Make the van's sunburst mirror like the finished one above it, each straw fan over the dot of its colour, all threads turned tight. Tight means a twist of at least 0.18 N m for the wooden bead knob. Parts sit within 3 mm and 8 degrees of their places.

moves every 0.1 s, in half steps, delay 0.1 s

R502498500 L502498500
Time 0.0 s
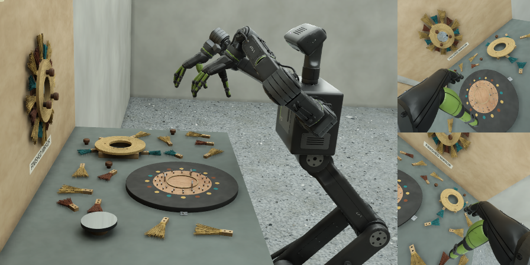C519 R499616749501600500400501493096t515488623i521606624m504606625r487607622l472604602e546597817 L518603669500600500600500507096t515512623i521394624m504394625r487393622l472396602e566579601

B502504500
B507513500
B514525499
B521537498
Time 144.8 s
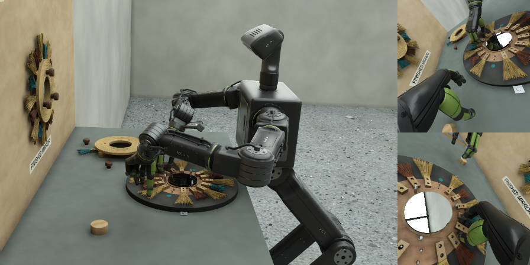C519 R480678672501600500435500424019t514529624i523563625m506563625r490542556l478542551e492637768 L468662599500600501544501410068t514495624i524412625m506412625r490459566l479461559e543618542

R499434522r500500503 L482502572500504500500
R494440546m500501500r500499503l501498505 L475504598502506502500
R487462569r500498507l500499504 L469504615502506502500
R480482594 L465504627e404500552
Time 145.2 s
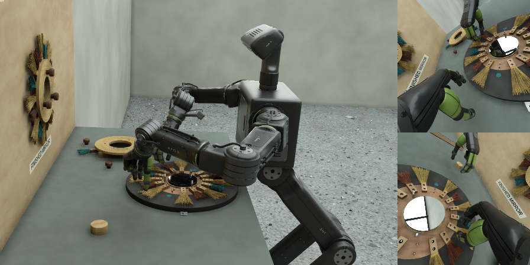C519 R479667679500600500435500424020t514529624i523564625m506564625r490542559l479540554e496630776 L464663616499600502540502409068t514495624i524412625m506412625r490459566l479461559e529620548

R477494614l500500502 L465506629502504500500e405498560
R476498622r500500502l500500502 L465506627502506502500e408498569
R476500622r500500502 L465506625502506502500e411502579
R474498622 L465504625502506502500e416504588
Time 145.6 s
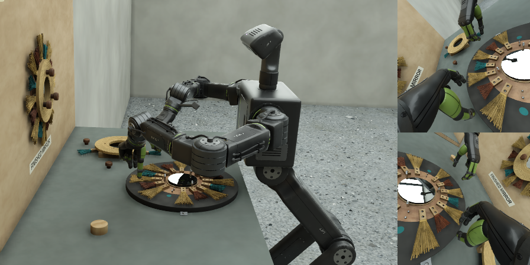C519 R474666703500600499435500424020t514529624i523564625m506564625r490540564l478540557e517626795 L456665644499600502537502407068t514495624i524412625m506412625r490459566l479461559e509619563

R472498621l500500501 L463504624504506503500e423504595
R474500622 L464504622504506503500e433502598
R474498622 L464500622502504502500
R474498620l501499501 L464498622502504502500
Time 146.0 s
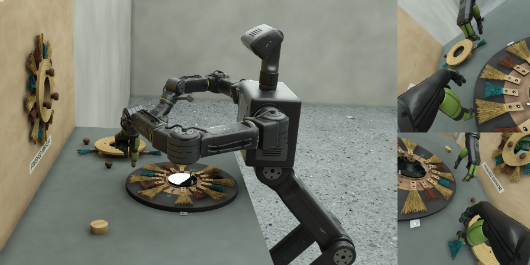C519 R467666733501600499434500424020t514529624i523564625m506564625r490540566l478540558e536621804 L447666674499600503532504405068t514495624i524412625m506412625r490459566l479461559e494620585

R474498620 L464498622504506503500
R474494620 L464498622504506503500e467502625
R474488618 L464498620502506502500
R478486606 L468496609502506502500
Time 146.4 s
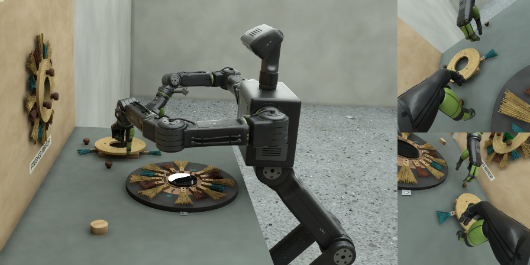C519 R462666756501600499434500425020t514529624i523564625m506564625r490540566l479539559e544618806 L440666698499600505529505404068t514495624i524412625m506412625r490459566l479461559e486620612

R482486590 L474498593
R488488563 L481508566502502502500
R493490537 L489520537502502502500
R498494516 L494526513
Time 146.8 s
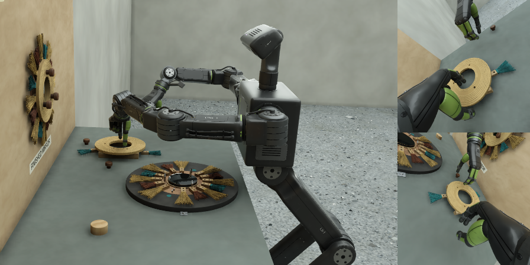C519 R458663774501600499435500424020t514529624i523564625m506564625r490540566l479539559e545618806 L435667717499600505526505403068t514495624i524412625m506412625r490459566l479461559e488623632

R499496504 L498526502
L502520498
L502508498
L502502498
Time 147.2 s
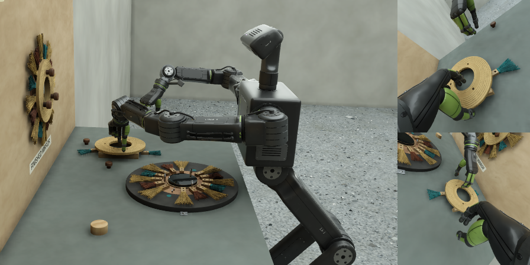C519 R458663776501600500435500424020t514529624i523564625m506564625r490540566l479539559e545618806 L435673719498600506525506403068t514495624i524412625m506412625r490459566l479461559e488625634

hold
hold
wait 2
R503496496 L503496496
R503496494 L503496494
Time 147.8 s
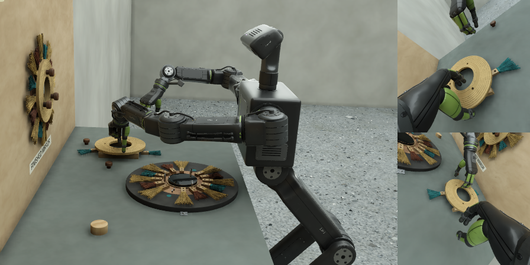C519 R458663776501600500435500424020t514529624i523564625m506564625r490540566l479539559e545618806 L435673719498600506526506404068t514495624i524412625m506412625r490459566l479461559e488625634

L503496494
hold
hold
L502500498
L500504500
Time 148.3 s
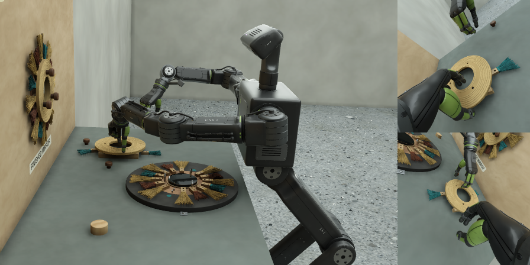C519 R458663775501600500435500424020t514529624i523564625m506564625r490540566l479539559e545618806 L434673718498600506526506404068t514495624i524412625m506412625r490459566l479461559e488625633

L500512500502500498500
L502518500
L502520498
L503516496
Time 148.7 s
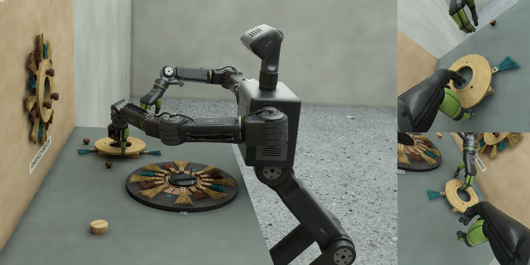C519 R458663775501600500435500424020t514529624i523564625m506564625r490540566l479539559e545618806 L434677719499600507526507404068t514495624i524412625m506412625r490459566l479461559e489628634

L503508496
hold
hold
Lt501493500i500506500m500506500
Lt501487500i500512500m500512500
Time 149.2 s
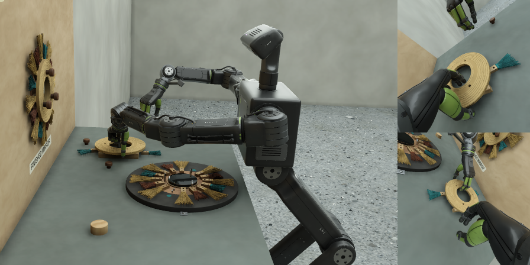C519 R458663775501600500435500424020t514529624i523564625m506564625r490540566l479539559e545618806 L434678718499600507526507404068t515495624i524412625m506412625r490459566l479461559e489629634

Lt500487500i500512500m500512500
Lt500489500i500512500m500512500
Lt500495500i500501500m500501500
Lt501483498i499505499m499505498r500500498l500499498
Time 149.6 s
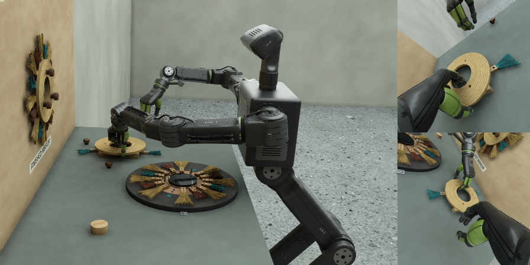C519 R458663775501600500435500424020t514529624i523564625m506564625r490540566l479539559e545618806 L434678718499600507526507404052t515489625i524422626m507422626r490459566l479461559e489629635

Lt502471494i499509498m499509496r500500497l501500497
Lt502470494i499513498m499513496
L504494499t502470493i499516497m500516496r500500497l501499497
L504484499r500500497l501500498
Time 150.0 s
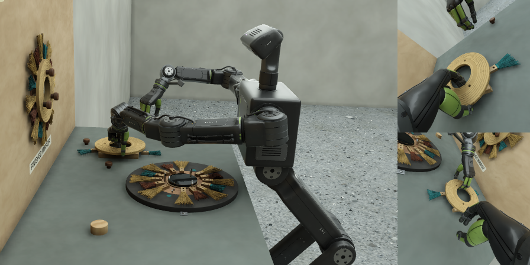C519 R458663775501600500435500424020t514529624i523564625m506564625r490540566l479539559e545618806 L434678718499600507526507404050t515485624i523420625m506420625r490459563l479461557e489629634

R501496496 L503468496l500500498e498478498
R497496490502502500500 L502444488r500500497l500500498e493464491
R491496479502506500500 L503430476
R477494457500512500500 L504450456r500499497l500499498
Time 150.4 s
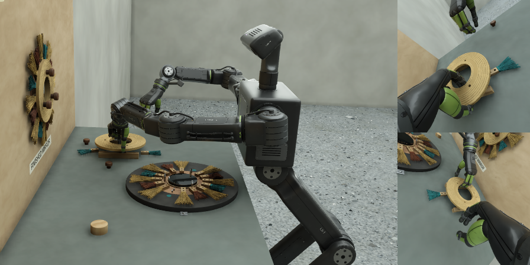C519 R457663774501600500434501425020t514529624i523564625m506564625r490540566l479539559e543618806 L434670717499600506526506404050t515486624i523421625m507421625r490460560l479461554e487622631

R464494437500518500500 L502478436
R452494419500522500500 L499494413500498500500
R447492410500526500500e434508479 L501498401t503470493r499499498l500499499e502502409
R451492415502524500500 L501498397502498500500e508500406
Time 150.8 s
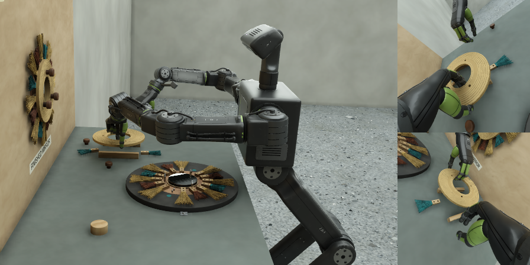C519 R448663760501600500424501435020t514529624i523564625m506564625r490540566l479539559e532621803 L434666702498600506527506404050t515486624i523421625m507421625r490459558l479460552e487622613

R459492430502520502500 L503496398502498500500
R474496452500514502500 L503496398500498500500
R488496472500510502500 L503496398500498500500
R496496487 L501496397
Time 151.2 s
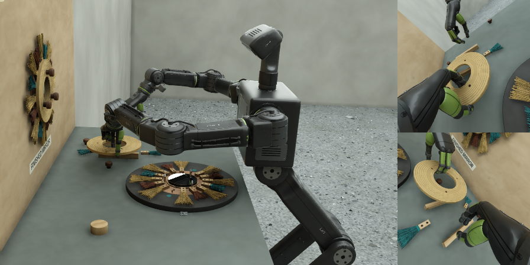C519 R440662747501600501416501446020t514529624i523564625m506564625r490540566l479539559e523622799 L433666680498600507528507404050t515486624i523421625m507421625r490458556l478459551e490623594

L501498397500498498500e529504431
L501494397e528496437
L501490397500498500500
L501486397500498500500
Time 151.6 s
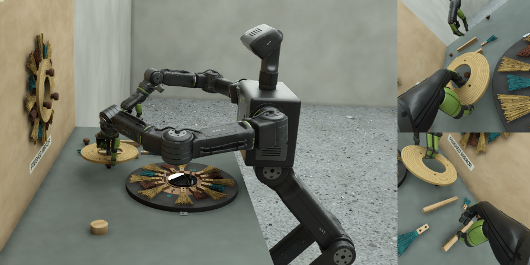C519 R439662747500600501415501447020t514529624i523564625m506564625r490540566l479539559e523622799 L433665658498600506529507405050t516486624i523421625m507421625r490458556l478459551e497623580

L502486395
L501482397502498500500
L501484399500496500500
L502484411e527492467
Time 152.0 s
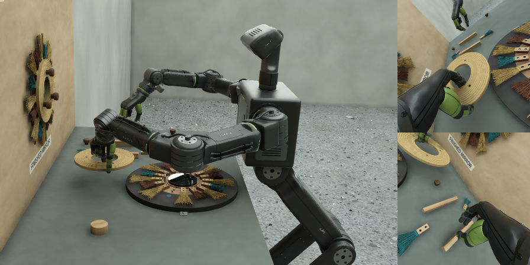C519 R439662747500600501415501447020t514529624i523564625m506564625r490540566l479539559e523622799 L433662636498600507531507405050t516486624i523421625m507421625r490458556l478459551e504624569

L502486426e519490476
L501490450e514494486
L502494470
L502496488
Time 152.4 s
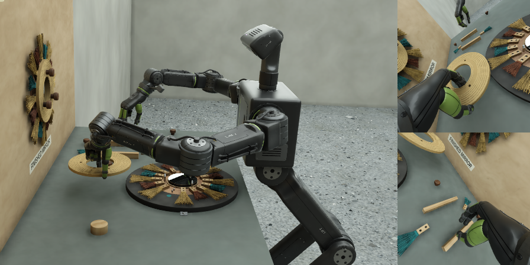C519 R439661747500600501415501447020t514529624i523564625m506564625r490540566l479539559e523622799 L432660622498600506532507405050t516486624i523421625m507421625r490458556l478459551e507622565

hold
L502496500502500500500
hold
hold
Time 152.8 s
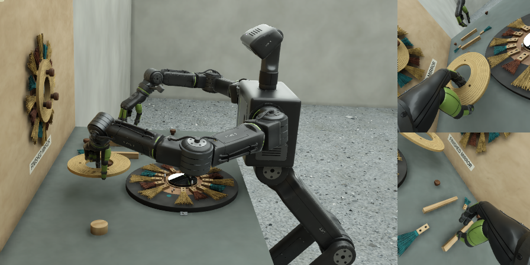C519 R439662747500600501415501447020t514529624i523564625m506564625r490540566l479539559e523622799 L432660621498600507532507405050t516486624i523421625m507421625r490458556l478459551e507622565

hold
hold
L502498500
hold
L502498500
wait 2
R504500497500506500500
R507502495500514500500
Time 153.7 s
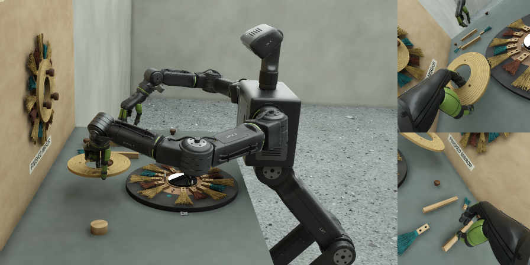C519 R439662746500600501414501448020t514529624i523564625m506564625r490540566l479539559e523622799 L432660621498600507532507406050t516486624i523421625m507421625r490458556l478459551e507622565

R511506493500528500500
R515508490500542500500
R518512486500556500500
R520514483500564500500
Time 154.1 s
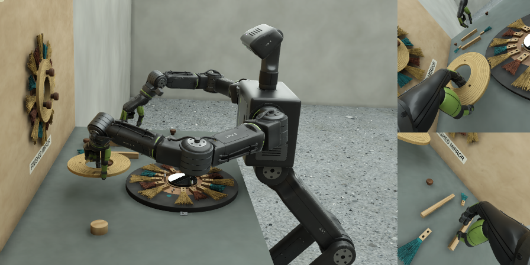C519 R442664744501600501403501475020t514529624i523564625m506564625r490540566l479539559e523622799 L432660621498600507532507405050t516486624i523421625m507421625r490458556l478459551e507622565

R523510481500568500500 Lt502470493i500515498m498516496r500499499l500499499
R523504481500570500500
R522500483500570500500
R522498483500568500500e448502467
